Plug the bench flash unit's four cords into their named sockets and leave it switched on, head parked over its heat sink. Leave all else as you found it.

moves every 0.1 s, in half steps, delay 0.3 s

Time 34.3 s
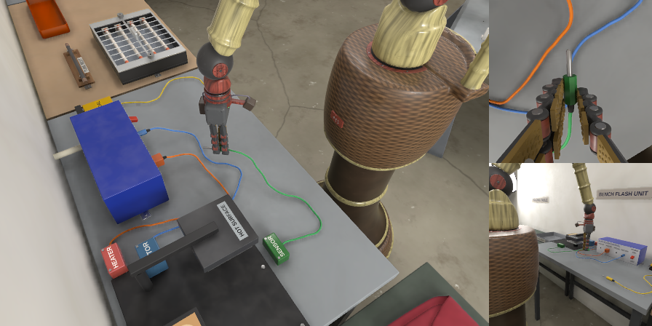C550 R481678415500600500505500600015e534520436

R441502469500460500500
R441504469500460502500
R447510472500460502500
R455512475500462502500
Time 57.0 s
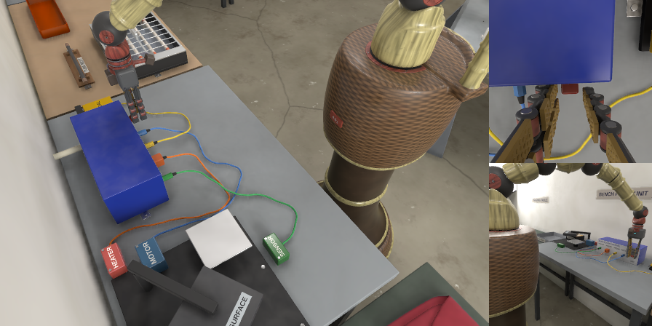C550 R415680453500600500448500586030e506554459

hold
hold
R515486506
R529474513500500500540
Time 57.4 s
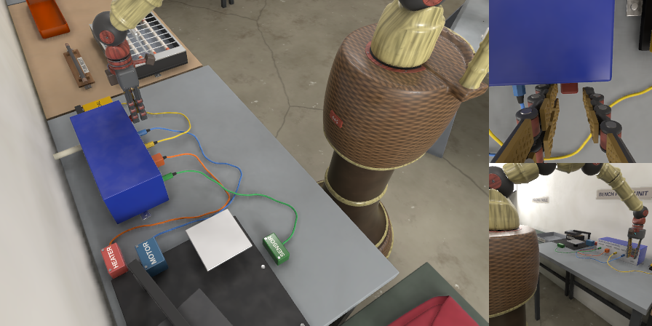C550 R416680454500600500448500586030e506553459

R544458523500500500540
R555450529500500500540
R562438535500500500540
R564430538500500500540
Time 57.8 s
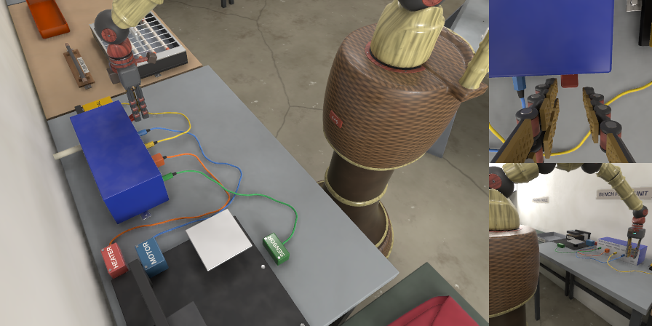C550 R418678455500600500448500586030e507550460

R562428535500500498540
R557432531500500498540
R547442526500500498540
R540450523500500498540
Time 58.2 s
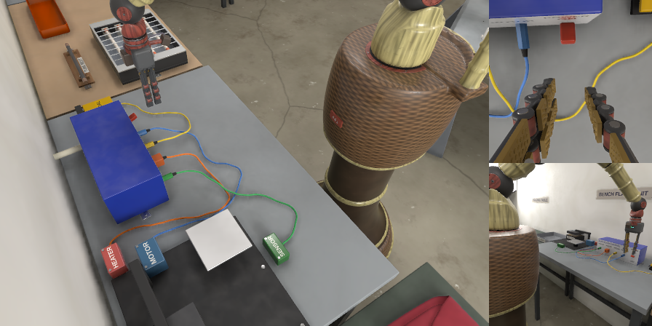C550 R430665462499600500448500586042e518530465

R532462516500500498540
R525470513500500498540
R515482506500500498540
R508490503502500498540
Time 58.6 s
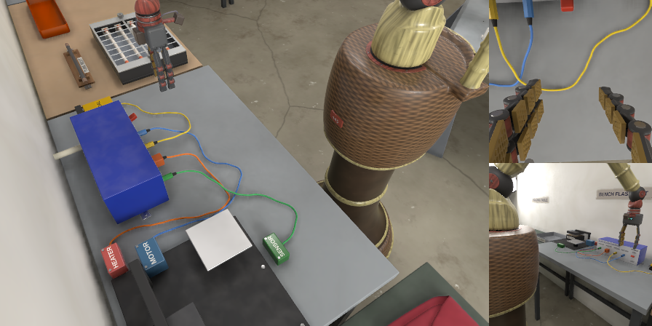C550 R439655468499600499448500586077e525520467

R504496500502500500533
R502496498500500500500
R504496498
hold
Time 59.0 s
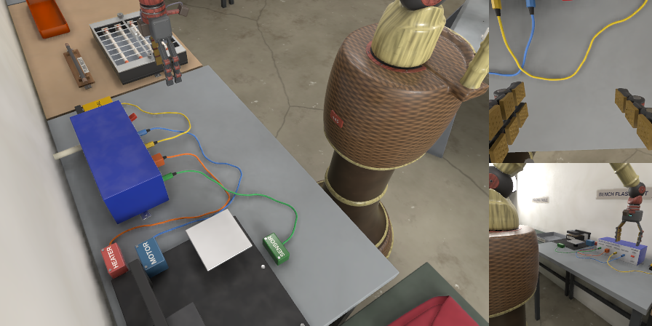C550 R441652469500600500448500586113e526519467

hold
hold
hold
hold
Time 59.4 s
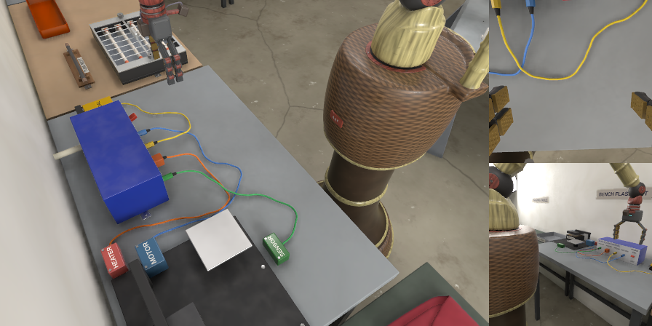C550 R441652469500600500448500586132e526519468

hold
hold
hold
hold
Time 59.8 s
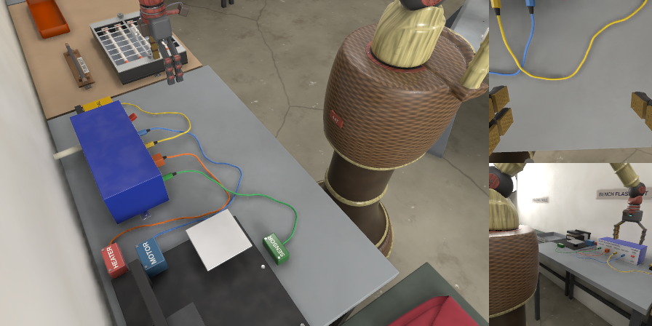C550 R441652469500600500448500586132e526519468

hold
hold
hold
hold
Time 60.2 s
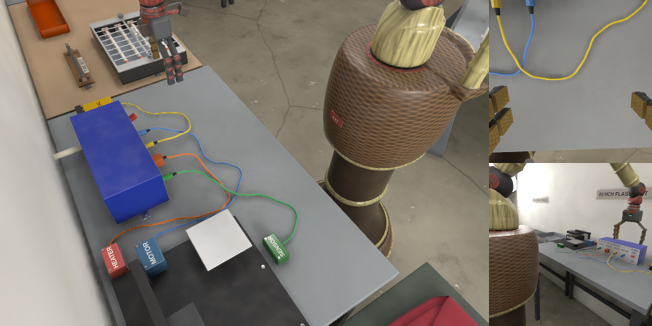C550 R441652469500600500448500586132e526519468

done
